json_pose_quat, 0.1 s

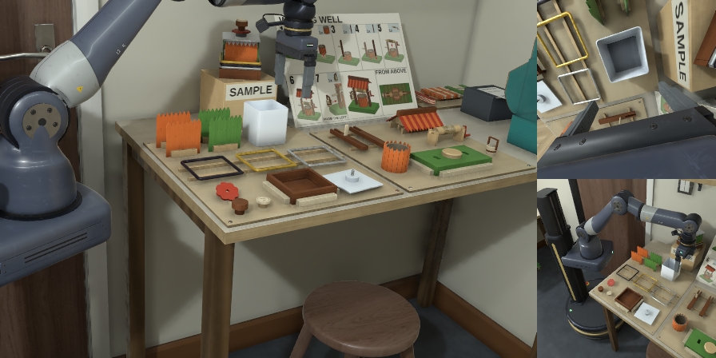R 657 -145 134, -1 0 -100, 39 92 0, 110. Base. Camera -542 -953 507, 75 53 -39, 60 -79 7
{"arm": {"position": [0.657, -0.145, 0.134], "rotation": [0.006, -0.201, -0.980, 0.001], "gripper": 0.110}, "base": [0.000, 0.000, 0.000]}

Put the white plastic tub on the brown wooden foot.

{"arm": {"position": [0.652, -0.142, 0.133], "rotation": [0.002, -0.201, -0.980, 0.002], "gripper": 0.096}}
